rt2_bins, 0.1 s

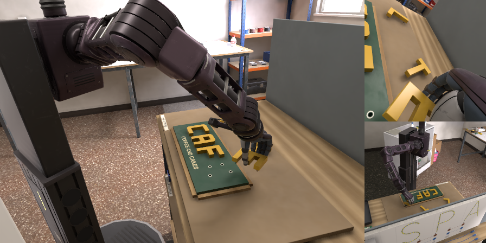R 248 -534 944, 0 0 -100, 100 4 0, 42, tips 14 11 105, 18 66 105, 3 67 105, -10 67 102, -23 62 91. Base. Camera -273 -765 1341, 66 61 -45, 65 -75 -7

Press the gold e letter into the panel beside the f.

0 125 138 128 128 128 153 167 128 128 128 128 128 128 128 128 128 128 128 128 128 128 128 128 128 128
